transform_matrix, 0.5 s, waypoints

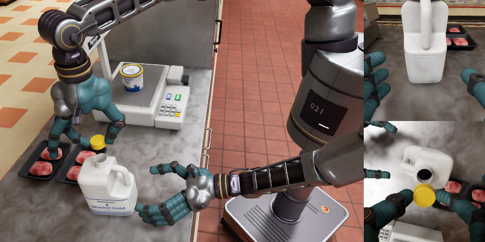R 921 -318 334, 0 0 -100, 89 -46 0, 41, tips 0 -36 231, 37 125 232, 0 33 234, -37 133 229. L 819 -194 106, 71 -65 -26, -67 -74 0, 149, tips 0 90 232, 37 -88 235, 0 -88 235, -37 -88 235. Camera 1040 294 921, -44 -60 -67, -81 59 0
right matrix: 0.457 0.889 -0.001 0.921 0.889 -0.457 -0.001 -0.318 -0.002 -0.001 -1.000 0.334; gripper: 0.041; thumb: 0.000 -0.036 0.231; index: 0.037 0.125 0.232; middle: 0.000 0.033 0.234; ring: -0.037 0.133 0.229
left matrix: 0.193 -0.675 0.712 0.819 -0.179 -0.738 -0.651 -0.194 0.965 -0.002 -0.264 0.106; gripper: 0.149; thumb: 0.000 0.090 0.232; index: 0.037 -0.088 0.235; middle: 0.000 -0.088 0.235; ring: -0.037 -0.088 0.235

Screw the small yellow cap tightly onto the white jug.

right matrix: 0.457 0.890 -0.008 0.930 0.890 -0.457 0.002 -0.305 -0.002 -0.008 -1.000 0.322; gripper: 0.026; thumb: 0.000 -0.022 0.227; middle: 0.000 0.012 0.227
left matrix: 0.191 -0.677 0.711 0.863 -0.183 -0.736 -0.652 -0.232 0.964 -0.005 -0.265 0.090; gripper: 0.144; thumb: 0.000 0.086 0.232; index: 0.037 -0.085 0.235; middle: 0.000 -0.085 0.235; ring: -0.037 -0.085 0.235
